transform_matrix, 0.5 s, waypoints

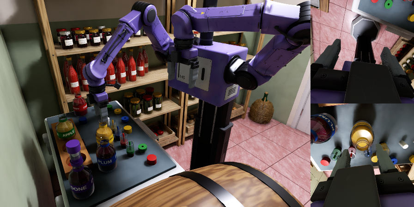R 533 -174 1040, 0 0 -100, -9 -100 0, 60. L 321 102 1238, 0 0 -100, 0 -100 0, 94. Base. Camera 869 583 1522, -58 -67 -47, -75 66 0
right matrix: 0.996 -0.092 -0.005 0.533 -0.092 -0.996 -0.002 -0.174 -0.005 0.002 -1.000 1.040; gripper: 0.060
left matrix: 1.000 0.001 0.000 0.321 0.001 -1.000 -0.001 0.102 0.000 0.001 -1.000 1.238; gripper: 0.094
base: 0.000 0.000 0.000

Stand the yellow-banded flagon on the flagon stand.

right matrix: 0.996 -0.092 -0.005 0.532 -0.092 -0.996 -0.002 -0.175 -0.005 0.002 -1.000 1.009
